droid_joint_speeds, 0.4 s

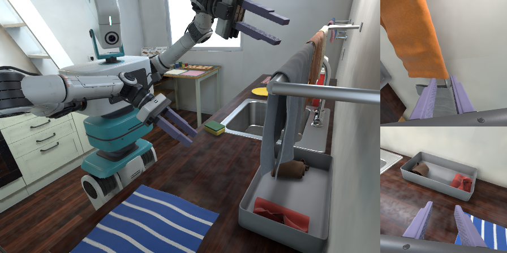R joints 117 39 -104 137 -125 71 -89, 470 -70 1108, 74 22 -64, 29 -96 0, 50. L joints 125 14 -92 69 -109 56 -40, 689 -14 1407, 89 -28 -35, 33 -11 94, 32. Torso joints 397. Base. Camera 823 -566 1444, -52 73 -44, 83 55 -6

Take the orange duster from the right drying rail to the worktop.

[0.00, 0.00, 0.00, 0.00, 0.00, 0.00, 0.00, 0.61, -0.06, -0.08, 0.00, -0.16, 0.00, -0.06, -0.08, 0.75, 0.000, 0.000, 0.000, 0.000]
